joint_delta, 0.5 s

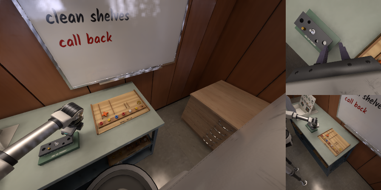R joints -77 97 98 124 114 86 -105, 679 193 91, 24 37 -90, 83 -56 -1, 35. Torso joints 685. Base. Camera 243 -40 633, 65 -35 -68, -48 -88 0

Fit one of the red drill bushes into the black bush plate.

R558495535615644370673500
